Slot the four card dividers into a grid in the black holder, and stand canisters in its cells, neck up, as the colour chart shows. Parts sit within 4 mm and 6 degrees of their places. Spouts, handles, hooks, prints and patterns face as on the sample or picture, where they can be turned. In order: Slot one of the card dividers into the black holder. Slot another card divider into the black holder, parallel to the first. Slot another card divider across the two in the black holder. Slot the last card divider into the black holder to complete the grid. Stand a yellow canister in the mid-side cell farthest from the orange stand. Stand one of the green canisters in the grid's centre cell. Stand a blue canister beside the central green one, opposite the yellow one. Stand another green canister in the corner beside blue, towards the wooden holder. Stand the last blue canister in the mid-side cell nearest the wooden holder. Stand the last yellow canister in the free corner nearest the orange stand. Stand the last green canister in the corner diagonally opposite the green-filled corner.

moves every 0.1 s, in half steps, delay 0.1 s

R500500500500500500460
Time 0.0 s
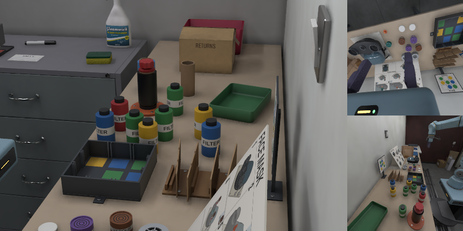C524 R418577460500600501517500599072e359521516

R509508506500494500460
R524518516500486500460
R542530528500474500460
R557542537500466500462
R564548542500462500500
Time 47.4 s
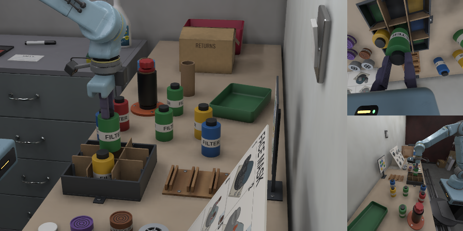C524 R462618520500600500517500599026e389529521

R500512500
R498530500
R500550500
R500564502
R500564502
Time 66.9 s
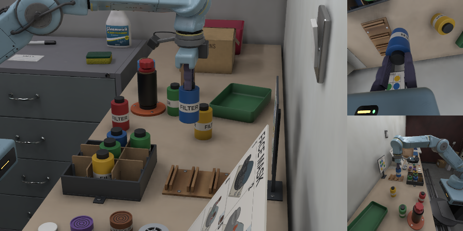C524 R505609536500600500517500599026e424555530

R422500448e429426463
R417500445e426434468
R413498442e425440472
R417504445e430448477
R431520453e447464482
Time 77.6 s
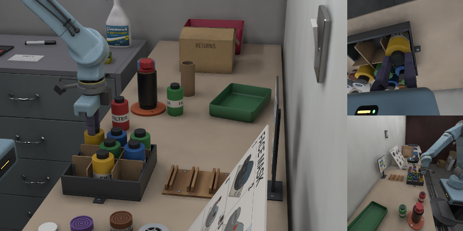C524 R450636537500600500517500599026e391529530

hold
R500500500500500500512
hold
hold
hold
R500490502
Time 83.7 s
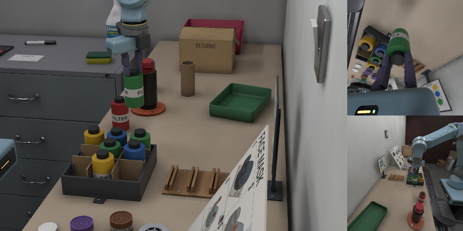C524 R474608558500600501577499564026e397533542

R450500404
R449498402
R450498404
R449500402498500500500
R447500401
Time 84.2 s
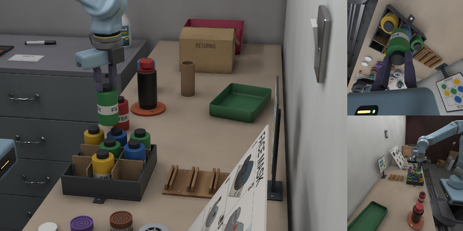C524 R461608532500600501577499564026e384527533

R451508408
R453522412
R466534433
R483540467
R494534489
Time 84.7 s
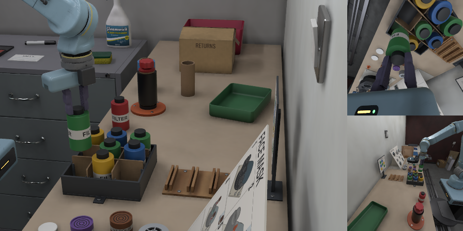C524 R448612508500600500577499564026e378524527

hold
R498502500
hold
hold
R500508500
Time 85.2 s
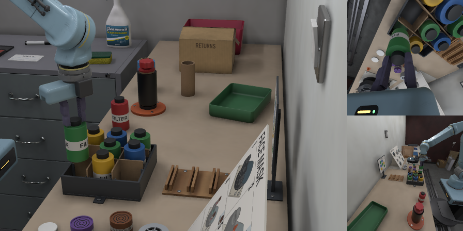C524 R447617507500600500577500564026e379525526

R500520500
R500540500
R498560500
R498566498
R500560500
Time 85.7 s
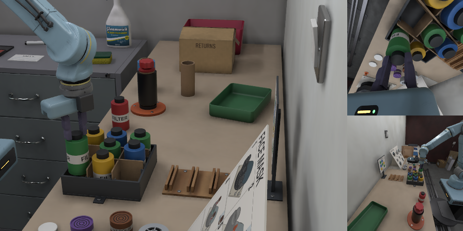C524 R447629507500600500577500564026e385527525

R500544500
R500530500
R500514500
hold
hold
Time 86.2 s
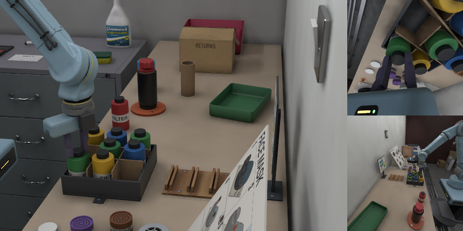C524 R447636507500600500577500564026e390529524

R500502500500500502515
hold
R500502500500500500500
hold
R500496500
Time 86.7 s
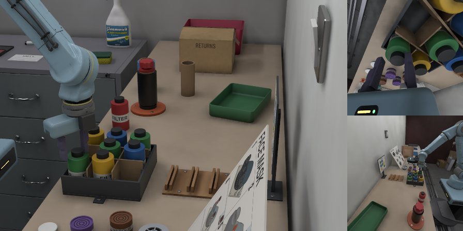C524 R447637507500600500577500564041e390529524

R502480502
R503458504
R503430505
R504410509
R512402520
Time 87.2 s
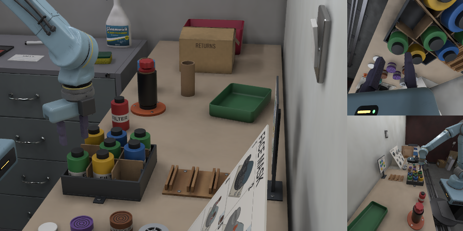C524 R448625508500600500577500564041e385527525

R519412531
R521442534
R519472531
R512494520
R506500507
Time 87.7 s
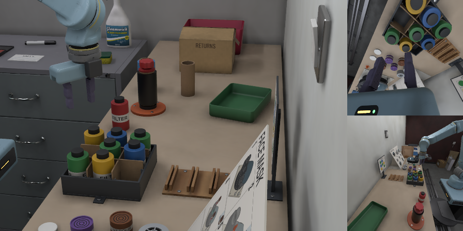C524 R452609515500600500577500564041e379524529

hold
hold
hold
hold
hold
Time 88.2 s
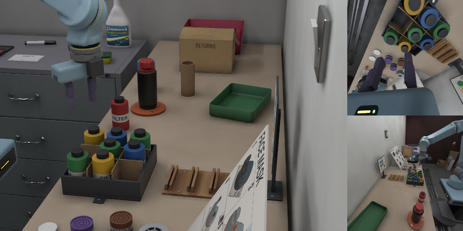C524 R453609516500600500577500564041e379525529

hold
hold
hold
hold
hold
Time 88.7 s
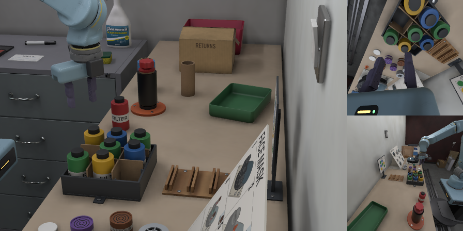C524 R453609516500600500577500564041e379525529

done
